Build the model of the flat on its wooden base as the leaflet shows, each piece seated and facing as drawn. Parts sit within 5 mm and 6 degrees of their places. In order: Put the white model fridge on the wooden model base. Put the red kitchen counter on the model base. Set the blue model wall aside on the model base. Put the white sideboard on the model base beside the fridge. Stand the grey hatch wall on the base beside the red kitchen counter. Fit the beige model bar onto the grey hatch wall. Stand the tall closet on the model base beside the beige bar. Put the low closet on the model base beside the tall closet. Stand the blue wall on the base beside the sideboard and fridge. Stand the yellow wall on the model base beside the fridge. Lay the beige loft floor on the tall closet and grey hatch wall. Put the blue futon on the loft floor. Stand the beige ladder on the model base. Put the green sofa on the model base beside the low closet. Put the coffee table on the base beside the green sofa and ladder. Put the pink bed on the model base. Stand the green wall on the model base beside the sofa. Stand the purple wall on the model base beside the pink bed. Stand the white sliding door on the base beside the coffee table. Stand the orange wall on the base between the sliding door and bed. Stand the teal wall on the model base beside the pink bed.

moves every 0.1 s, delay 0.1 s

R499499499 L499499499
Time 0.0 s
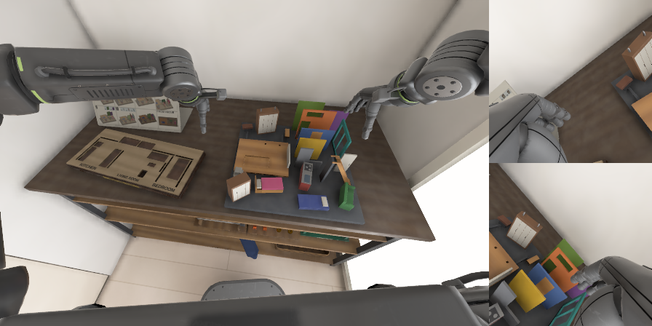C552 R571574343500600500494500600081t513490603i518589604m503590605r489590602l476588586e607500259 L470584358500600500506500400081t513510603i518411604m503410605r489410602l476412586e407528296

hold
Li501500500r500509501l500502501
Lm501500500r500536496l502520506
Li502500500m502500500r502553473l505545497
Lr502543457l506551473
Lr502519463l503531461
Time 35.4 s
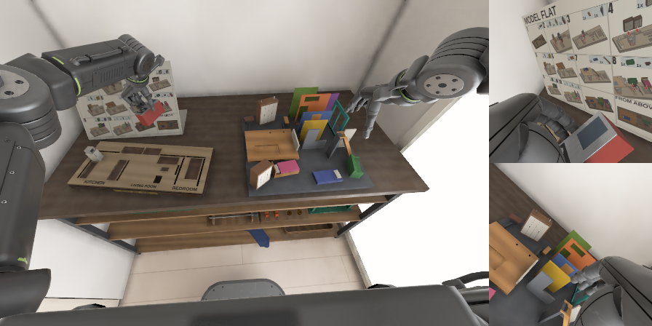C552 R571573343500600500494500600081t513490603i518589604m503590605r489590602l476588586e608500256 L414594387512599499593488465028t513482604i521442606m505441605r492466548l482465543e419538306

L500499499 B489490567
B490492559
B492493550
B493494540
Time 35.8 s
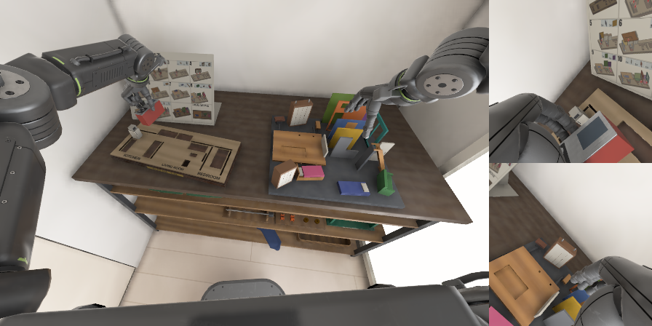C552 R571573343500600500494500600081t513490603i518589604m503590605r489590602l476588586e608500257 L414594387512599499593488465028t513482604i521442606m505441605r492466548l482465543e418538306

B495496529
B497498517
hold
hold
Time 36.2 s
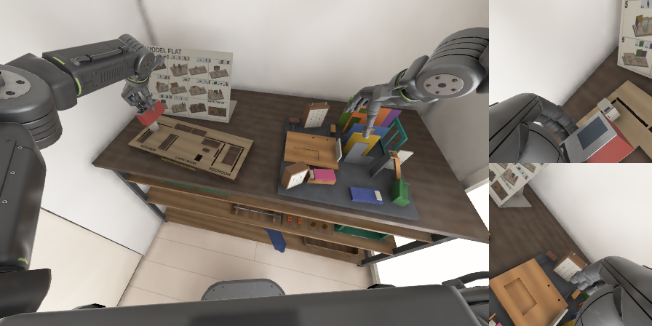C552 R571573343500600500494500600081t513490603i518589604m503590605r489590602l476588586e608500259 L414594387512599499593488465028t513482604i521442606m505441605r492466548l482465543e417538304

hold
hold
hold
L503508500
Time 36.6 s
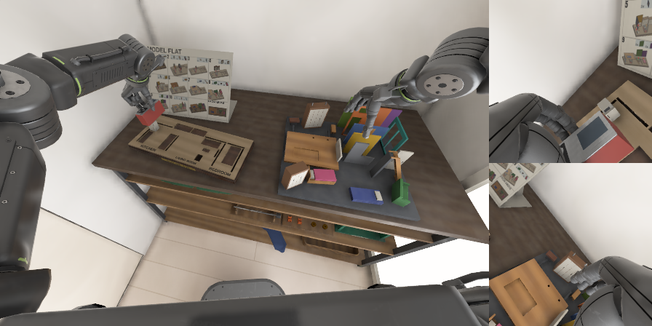C552 R571573343500600500494500600081t513490603i518589604m503590605r489590602l476588586e607500258 L414594387512599499593489465028t513482604i521442606m505441605r492466548l482465543e417538303

L505518503501499501500
L505529503
L504536502
L501539500
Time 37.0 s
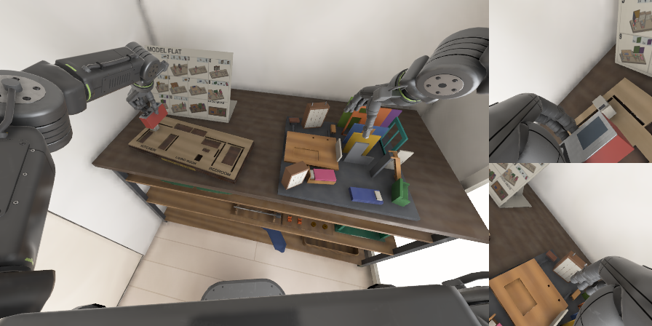C552 R571573343500600500494500600081t513490603i518589604m503590605r489590602l476588586e607500258 L415600388511599500593489465028t513482604i521442606m505441605r492466548l482465543e419540305

L500541499
L500541498
L500541498
L500539498
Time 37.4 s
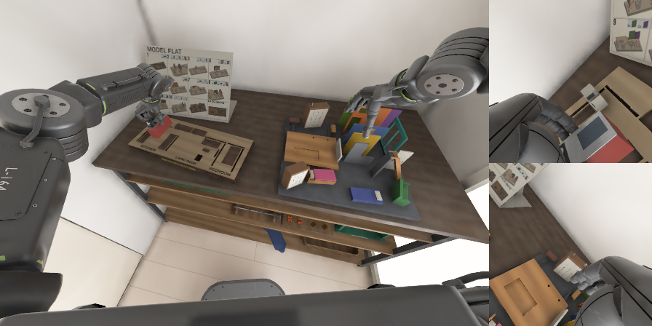C552 R571573343500600500494500600081t513490603i518589604m503590605r489590602l476588586e608500258 L416612388511599500593489465028t513482604i521442606m505441605r492466548l482465543e421548306

L500534498
L500524498
hold
hold
